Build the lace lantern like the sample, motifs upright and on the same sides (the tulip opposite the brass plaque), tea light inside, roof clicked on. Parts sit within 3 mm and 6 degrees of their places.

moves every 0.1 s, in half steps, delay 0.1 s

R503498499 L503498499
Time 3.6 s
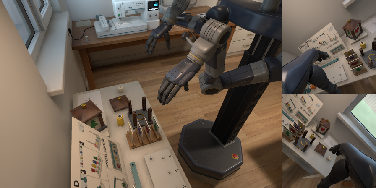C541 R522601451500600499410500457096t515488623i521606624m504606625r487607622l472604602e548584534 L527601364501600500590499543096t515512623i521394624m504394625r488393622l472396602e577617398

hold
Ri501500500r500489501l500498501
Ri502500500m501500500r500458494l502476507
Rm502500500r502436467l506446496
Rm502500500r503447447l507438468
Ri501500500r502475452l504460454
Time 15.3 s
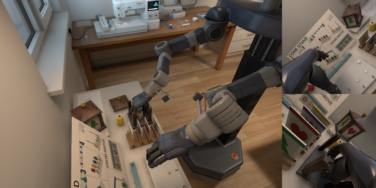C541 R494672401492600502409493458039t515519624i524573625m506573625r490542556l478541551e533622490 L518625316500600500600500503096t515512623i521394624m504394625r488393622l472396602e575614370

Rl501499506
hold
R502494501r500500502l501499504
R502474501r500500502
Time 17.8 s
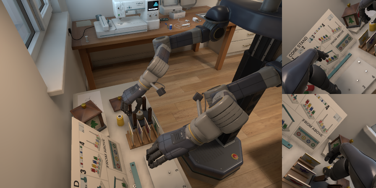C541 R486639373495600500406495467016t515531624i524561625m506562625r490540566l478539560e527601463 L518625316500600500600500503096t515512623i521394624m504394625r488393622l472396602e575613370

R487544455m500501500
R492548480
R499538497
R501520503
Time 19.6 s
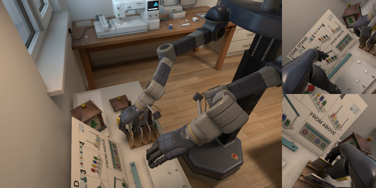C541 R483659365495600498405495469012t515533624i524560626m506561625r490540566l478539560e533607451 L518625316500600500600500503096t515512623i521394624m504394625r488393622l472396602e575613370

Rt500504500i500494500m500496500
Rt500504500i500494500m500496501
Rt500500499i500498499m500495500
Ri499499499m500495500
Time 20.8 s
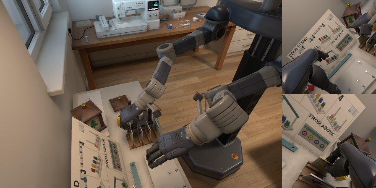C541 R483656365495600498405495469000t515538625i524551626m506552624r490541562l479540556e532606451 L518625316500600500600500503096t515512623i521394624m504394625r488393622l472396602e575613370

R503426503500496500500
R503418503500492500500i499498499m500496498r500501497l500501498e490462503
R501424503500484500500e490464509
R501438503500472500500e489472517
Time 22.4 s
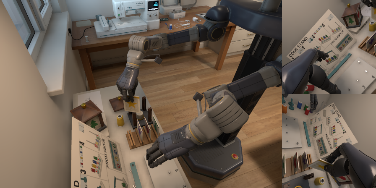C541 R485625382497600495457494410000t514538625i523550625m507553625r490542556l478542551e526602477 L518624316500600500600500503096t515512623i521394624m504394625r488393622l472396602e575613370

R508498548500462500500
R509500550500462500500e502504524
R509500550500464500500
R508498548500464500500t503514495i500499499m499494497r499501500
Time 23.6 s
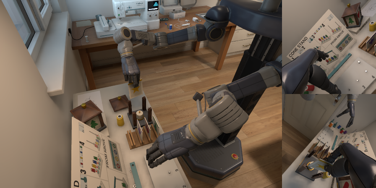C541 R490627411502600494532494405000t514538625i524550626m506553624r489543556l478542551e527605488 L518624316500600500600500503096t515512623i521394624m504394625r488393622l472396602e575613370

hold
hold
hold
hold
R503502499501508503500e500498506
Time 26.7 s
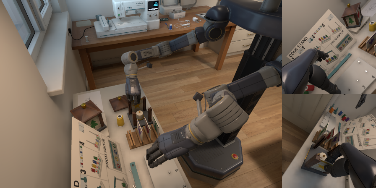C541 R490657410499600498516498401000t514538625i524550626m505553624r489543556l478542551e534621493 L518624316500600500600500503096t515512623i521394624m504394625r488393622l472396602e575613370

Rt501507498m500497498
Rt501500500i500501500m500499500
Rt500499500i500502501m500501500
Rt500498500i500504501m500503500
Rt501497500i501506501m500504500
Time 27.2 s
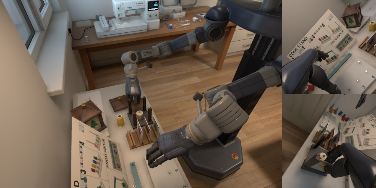C541 R490657410499600498516498401001t514536625i524550626m505554624r489543556l478542551e534621492 L518624316500600500600500503096t515512623i521394624m504394625r488393622l472396602e575613370

Rt501493499i500512500m500509500r500499502l500499501
R502498501500498500500t501494500i501515500m500507501r500499504l501498505
Rt500497500i500511498m501504501l500499503
Ri500504499r500499507l501498504
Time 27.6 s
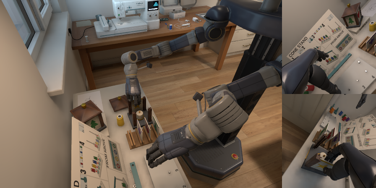C541 R490657411499600498517498401017t515530624i524562626m505562625r490542559l478540554e534621492 L518624316500600500600500503096t515512623i521394624m504394625r488393622l472396602e575613370

Rt500501500l501498503
Ri500498500
Rr500500502l501500502
hold
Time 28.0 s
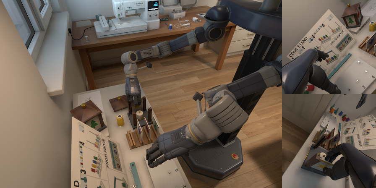C541 R490657411499600498517498401017t515531625i524563625m506562625r490541565l479538558e534621492 L518624316500600500600500503096t515512623i521394624m504394625r488393622l472396602e575613370

Rr500500501l500500501
Rl500500501
R504484501500504500500
R504460501500510500500
R505442498500512500500e488476508
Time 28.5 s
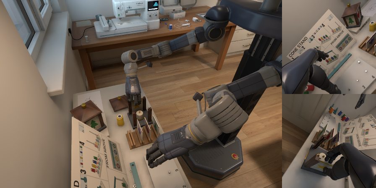C541 R490656411499600498516498401016t515531625i524562625m506562625r490541566l478538559e534621493 L518624316500600500600500503096t515512623i521394624m504394625r488393622l472396602e575613370

R507436492500514500500
R508446484500520500500
R508466477499526502500
R507482475499532502500
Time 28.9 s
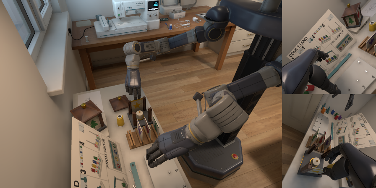C541 R491643408499600498501498400016t515531625i524562625m506562625r490541566l478539559e532616494 L518624316500600500600500503096t515512623i521394624m504394625r488393622l472396602e575614370

R506490477498536499500
R506494472498536499500
R507498470499536502500
R507500469499536502500
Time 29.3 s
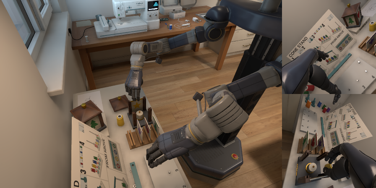C541 R492641402498600497474497403016t515531625i524562625m506562625r490541566l478539559e532617494 L518624316500600500600500503096t515512623i521394624m504394625r488393622l472396602e575614370

R506502466498538499500e494494481
R506502466498538499500
R505502468499538502500
R507502469499536502500
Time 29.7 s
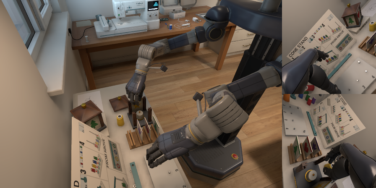C541 R493641395497600497448496415016t515531625i524562625m506562625r490541566l478539559e531616490 L518624316500600500600500503096t515512623i521394624m504394625r488393622l472396602e575613370

R505502468498538499500
R505506463498538499500
R505508457499538502500
R505510457499538502500
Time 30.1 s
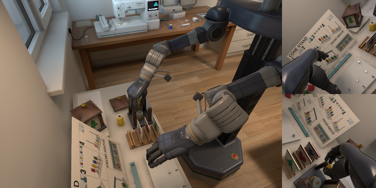C541 R493643387496600498426496433016t515531625i524562625m506562625r490541566l478539559e530616482 L518624316500600500600500503096t515512623i521394624m504394625r488393622l472396602e575613370

R504510459499536502500e500488442
R503514456497536501500e502486437
R501520445498536499500
R501522445500530500500
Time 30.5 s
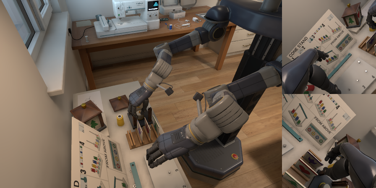C541 R494646377495600498410495456016t515531625i524562625m506562625r490541566l478539559e530614469 L518624316500600500600500503096t515512623i521394624m504394625r488393622l472396602e575613370

R502516454499520502500
R502510473499512502500
hold
R502498501
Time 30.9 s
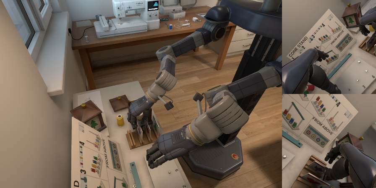C541 R494650368495600499405495469016t515531625i524562625m506562625r490541566l478539559e533612455 L518625316500600500600500503096t515512623i521394624m504394625r488393622l472396602e575613370

hold
hold
R500518504
R500536506498500499500
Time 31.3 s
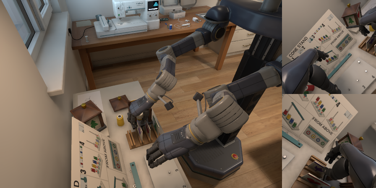C541 R494650368495600499405494469016t515531625i524562625m506562625r490541566l478539559e533612455 L518624316500600500600500503096t515512623i521394624m504394625r488393622l472396602e575613370

R500540504
R503534503
R504520501500500500500
hold
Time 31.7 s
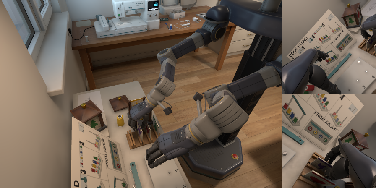C541 R494658369495600498405495469016t515531625i524562625m506562625r490541566l478539559e534616456 L518625316500600500600500503096t515512623i521394624m504394625r488393622l472396602e575613370

R502498501
hold
Rt500505500i500496500m500496500
Rt500506500m500495500
Ri500496500m500495500
Rt500505500i500495500m500495500
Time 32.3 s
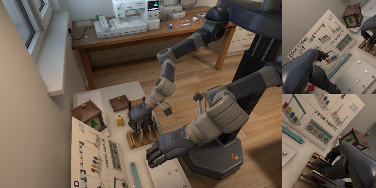C541 R494659369495600498405495469010t515534625i524560625m506559625r490541566l478539559e534617456 L518624316500600500600500503096t515512623i521394624m504394625r488393622l472396602e575613370

Rt500505500m500495500
Rt500505500i500495500m500495500
R502494501i500495500m500498500
R502476501t500504499i499499500m500498499
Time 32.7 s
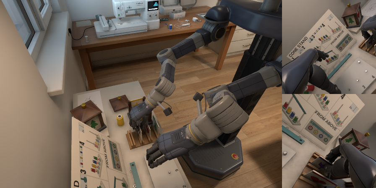C541 R494659369495600498405495469001t515538625i524555625m506554626r490541566l478539559e534617456 L518625316500600500600500503096t515512623i521394624m504394625r488393622l472396602e575613370

R502454501t501509497i499498499m500497498r500500499l501501499e491474497
R501436503t501513495i498497498m499495497r500500497l501501497
R501424503t501513495i499495497m499494497
R502410501i499493498m499493497r500500497
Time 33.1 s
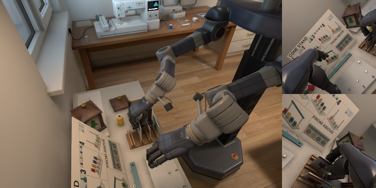C541 R493650368495600498405495469000t515540625i524555626m507554626r490541565l479539558e533612456 L518624316500600500600500503096t515512623i521394624m504394625r488393622l472396602e575613370

R500400504t501512496i499493498r500500497l500500498
R493406525l500500498e484454509
R486424550r500500497l500501498e480464531
R476458576500498500500e481492557
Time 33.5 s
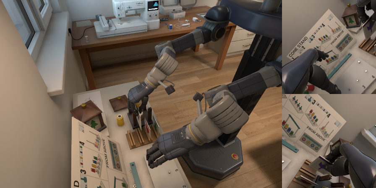C541 R493629370495600498405495469000t515540625i524554626m506553625r490541561l479540555e530603455 L518625316500600500600500503096t515512623i521394624m504394625r488393622l472396602e575614370

R467486595i499495498r500501497l501501498e484512577
R467502596e490518579
R471504583501498498500r500501497l500501498
R482516555
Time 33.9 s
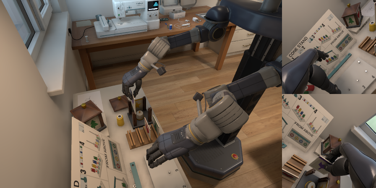C541 R487624387495600498405494469000t515540625i524554626m506553625r490541559l479541553e526604471 L518625316500600500600500503096t515512623i521394624m504394625r488393622l472396602e575613370

R492526527
R501520509
Rr500501499l500500499
R502498501
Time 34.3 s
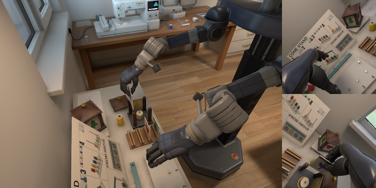C541 R483628397496600498406495468000t515540625i524554626m506553625r490542557l478541551e527608478 L518624316500600500600500503096t515512623i521394624m504394625r488393622l472396602e575613370

hold
R502500501
R502506501497498503500
R499510502494494504500
R499512502
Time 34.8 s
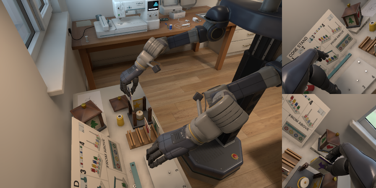C541 R483629397495600497406494467000t515540625i524554626m506553625r490543556l478541551e527609479 L518624316500600500600500503096t515512623i521394624m504394625r488393622l472396602e575613370

R502512501
R504512501
R502512501
hold
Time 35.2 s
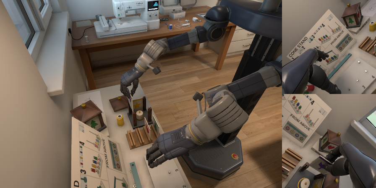C541 R483632397494600496407493465000t515540625i524554626m506553625r490543556l478541551e528611480 L518624316500600500600500503096t515512623i521394624m504394625r488393622l472396602e575613370

hold
hold
R502512501
R502528501
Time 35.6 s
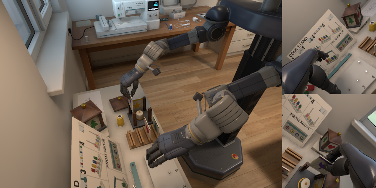C541 R483633397494600496406493465000t515540625i524554626m506553625r490543556l478541551e528612481 L518624316500600500600500503096t515512623i521394624m504394625r488393622l472396602e575613370

R502540501
R502548501e510522508
R502556501e512524509
R502560501e512528507
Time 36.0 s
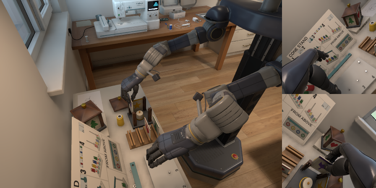C541 R483641397494600496406493465000t515540625i524554626m506553625r490543556l478541551e530616482 L518624316500600500600500503096t515512623i521394624m504394625r488393622l472396602e575613370

R502556501
R502546501
R504532501
R504522501
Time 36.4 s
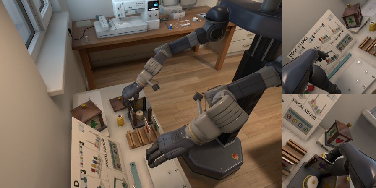C541 R483654397494600496406493465000t515540625i524554625m506553625r490543556l478541551e533622483 L518624316500600500600500503096t515512623i521394624m504394625r488393622l472396602e575614370

R502510501
hold
hold
hold
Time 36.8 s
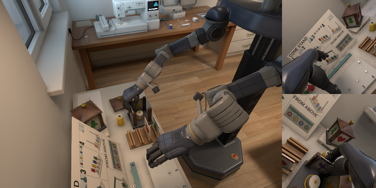C541 R483656397494600495406493465000t515540625i524554625m506553625r490543556l478541551e534624483 L518624316500600500600500503096t515512623i521394624m504394625r488393622l472396602e575613370

Rt500506498i499497499m500497499
Rt500499500i500499500m500499500
Rt500498500i500502500m500502500
Rt500498500i500503500m500503500
Rt500497500i500505500m500504500
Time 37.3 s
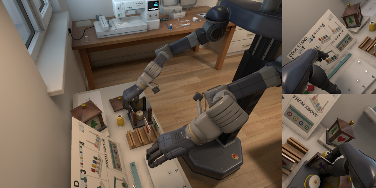C541 R483657397494600495406493465002t515538625i524555626m506554626r490543556l478541551e534624483 L518625316500600500600500503096t515512623i521394624m504394625r488393622l472396602e575614370

Rt500493500i500508500m500508500r500499502l500499501
Ri500506500r500497503l501498505
Rr500498506l501499504
Rm500501500r500499504l501498504
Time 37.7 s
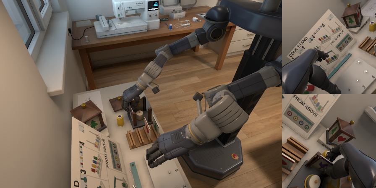C541 R483657397494600496406493465015t515532625i524562626m506562626r490540558l478540553e534624483 L518624316500600500600500503096t515512623i521394624m504394625r488393622l472396602e575613370

Rr500500503l500499504
Rr500500502l500499504
Rr500500502l500501503
Rr500500502l501500502
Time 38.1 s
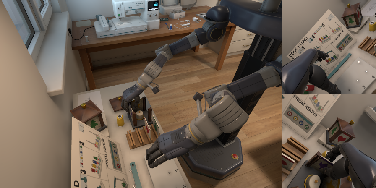C541 R483657397494600496406493465017t515531625i524563626m506562626r490540562l478539558e534624483 L518624316500600500600500503096t515512623i521394624m504394625r488393622l472396602e575613370

Rr500500502
Rr500500502
R502484501r500500502
R502458501
R507434494500502500500e481464487
